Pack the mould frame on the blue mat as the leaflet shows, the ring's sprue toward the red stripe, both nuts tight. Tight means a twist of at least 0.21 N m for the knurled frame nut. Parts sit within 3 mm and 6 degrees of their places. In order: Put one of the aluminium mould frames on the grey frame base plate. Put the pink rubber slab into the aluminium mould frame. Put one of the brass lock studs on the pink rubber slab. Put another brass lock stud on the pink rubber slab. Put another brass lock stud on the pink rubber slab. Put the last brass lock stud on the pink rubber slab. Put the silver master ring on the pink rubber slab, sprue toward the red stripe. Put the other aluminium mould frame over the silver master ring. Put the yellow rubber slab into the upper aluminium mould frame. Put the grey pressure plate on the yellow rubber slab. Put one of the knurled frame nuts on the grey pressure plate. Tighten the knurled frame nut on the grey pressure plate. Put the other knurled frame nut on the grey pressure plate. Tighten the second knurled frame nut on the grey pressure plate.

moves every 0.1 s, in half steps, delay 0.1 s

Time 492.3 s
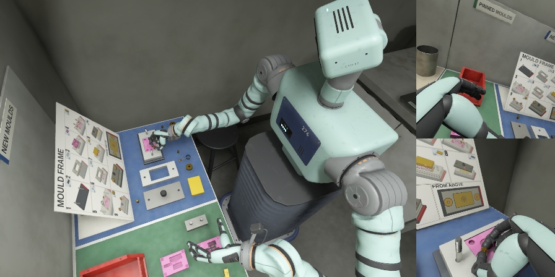C554 R451713390458579454424497565001t515528590i516547592m505537556e550698432 L507664289451544575579485560080t513510603i518411604m503411605e610670243

hold
R500500502
R500504502
R502506500500500502500
R502504500
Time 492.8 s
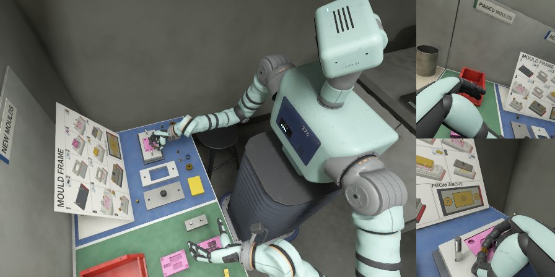C554 R451714390458579454424497564001t515528590i516547592m505537556e550698432 L507664289451544575579485560080t513510603i518411604m503411605e610670243

R502500502
R502500502
hold
hold
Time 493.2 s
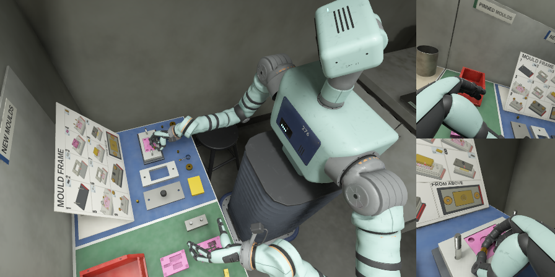C554 R451715390458578454424496565001t515528590i516547592m505537556e551698433 L507664289451544575579485560080t513510603i518411604m503411605e610670243

Rt500502499i500498499
Rt500501500i500499500
Rt500499500i500501500
Rt500498500i500501500
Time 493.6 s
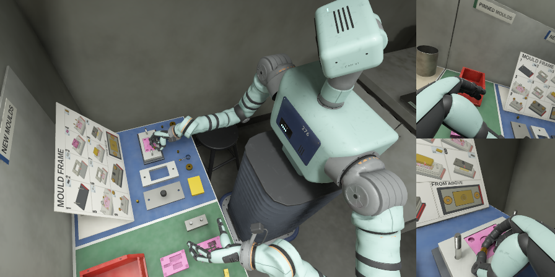C554 R451715390458578454424497565001t515528590i516547592m505537556e551698433 L507664289451544575579485560080t513510603i518411604m503411605e610670243

Rt500498500i500502500
Rt500497500i500502500
Rt499494501i499506500m500500501
Rt499494501m500500503
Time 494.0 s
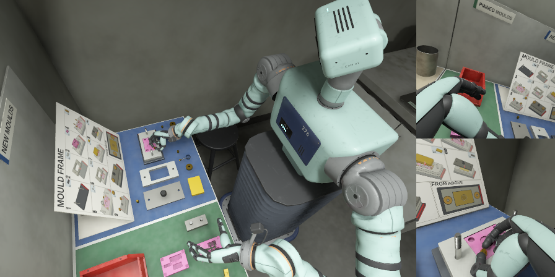C554 R451715390458578454424497565004t515526590i516550592m505537556e551698433 L507664289451544575579485560080t513510603i518411604m503411605e610670243

Rm500500505
Rt498497500
R502496502m500500503
R501482508500498500500
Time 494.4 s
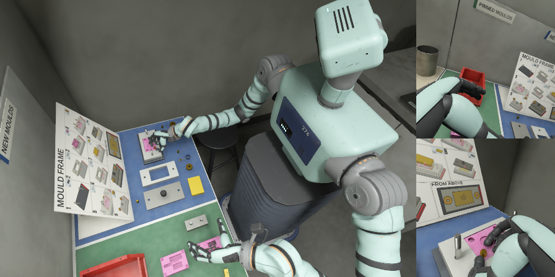C554 R451714390458578454424497564011t515521590i515554592m505536561e551698433 L507664289451544575579485560080t513510603i518411604m503411605e610670243

R505470522500496500500
R509478555500490498500t501502500m500500501
R514492587500484496500t501504500e514474593
R515498605500482496500e519458615
